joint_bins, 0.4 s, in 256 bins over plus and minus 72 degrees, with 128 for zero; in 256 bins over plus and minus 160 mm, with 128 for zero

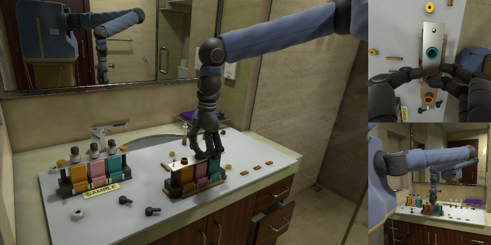R joints 106 52 -119 113 -71 2 -22, 686 -336 927, 1 1 -100, -99 15 -1, 20, tips 0 -25 159, 15 28 163, -15 8 150. Torso joints 737. Base. Camera 192 242 1348, 67 -65 -37, -68 -73 6

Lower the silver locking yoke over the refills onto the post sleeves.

129 128 128 128 127 129 128 9 128 128 128 128 128 128 128 128 128 128 128 128 128
